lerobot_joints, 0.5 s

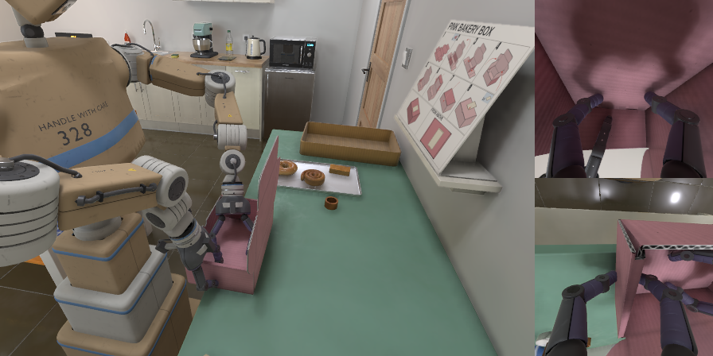R joints 87 24 -108 102 -57 -20 73, 423 -137 32, 27 17 -95, -3 98 17, 18, tips 0 -16 143, 0 19 145. L joints 81 7 -111 77 -31 -1 -6, 438 -40 18, 15 -55 -82, 96 26 0, 60, tips 0 38 146, 0 -39 146. Torso joints 560. Base. Camera 605 -557 573, -14 84 -52, 98 17 2
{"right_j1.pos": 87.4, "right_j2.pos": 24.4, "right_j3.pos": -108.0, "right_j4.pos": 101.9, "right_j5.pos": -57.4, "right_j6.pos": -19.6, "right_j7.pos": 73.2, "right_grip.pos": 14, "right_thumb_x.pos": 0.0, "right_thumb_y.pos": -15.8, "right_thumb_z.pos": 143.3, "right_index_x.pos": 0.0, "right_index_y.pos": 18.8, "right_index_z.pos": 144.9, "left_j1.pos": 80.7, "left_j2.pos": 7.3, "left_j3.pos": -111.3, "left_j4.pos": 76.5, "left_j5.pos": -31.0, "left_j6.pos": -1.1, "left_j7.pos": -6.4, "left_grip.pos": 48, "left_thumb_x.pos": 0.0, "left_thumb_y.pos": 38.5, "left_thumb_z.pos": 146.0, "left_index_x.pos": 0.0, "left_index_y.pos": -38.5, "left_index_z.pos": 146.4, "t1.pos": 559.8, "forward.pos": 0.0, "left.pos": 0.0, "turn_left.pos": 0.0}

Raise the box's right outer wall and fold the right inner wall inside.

{"right_j1.pos": 87.3, "right_j2.pos": 24.8, "right_j3.pos": -108.2, "right_j4.pos": 102.0, "right_j5.pos": -57.4, "right_j6.pos": -19.5, "right_j7.pos": 72.9, "right_grip.pos": 0, "right_thumb_x.pos": 0.0, "right_thumb_y.pos": 4.1, "right_thumb_z.pos": 133.7, "right_index_x.pos": 0.0, "right_index_y.pos": -20.9, "right_index_z.pos": 120.3, "left_j1.pos": 79.9, "left_j2.pos": 6.7, "left_j3.pos": -112.0, "left_j4.pos": 76.0, "left_j5.pos": -30.9, "left_j6.pos": -1.9, "left_j7.pos": -6.8, "left_grip.pos": 58, "left_thumb_x.pos": 0.0, "left_thumb_y.pos": 41.7, "left_thumb_z.pos": 146.6, "left_index_x.pos": 0.0, "left_index_y.pos": -48.9, "left_index_z.pos": 148.1, "t1.pos": 559.3, "forward.pos": 0.1, "left.pos": 0.0, "turn_left.pos": 0.0}
